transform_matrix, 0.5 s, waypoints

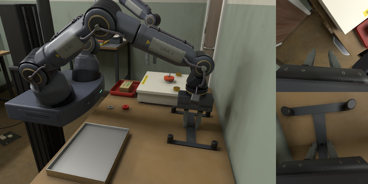R 632 -202 863, 0 0 -100, -100 0 0, 30. L 411 258 943, 0 0 -100, -71 -70 0, 38. Base. Camera 572 -795 1254, -20 88 -43, 97 22 1
right matrix: -0.002 -1.000 0.002 0.632 -1.000 0.002 0.002 -0.202 -0.002 -0.002 -1.000 0.863; gripper: 0.030
left matrix: 0.699 -0.715 0.001 0.411 -0.715 -0.699 -0.002 0.258 0.002 0.001 -1.000 0.943; gripper: 0.038
base: 0.000 0.000 0.000

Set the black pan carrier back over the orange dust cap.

right matrix: -0.002 -1.000 -0.001 0.631 -1.000 0.002 -0.001 -0.197 0.001 0.001 -1.000 0.894; gripper: 0.000
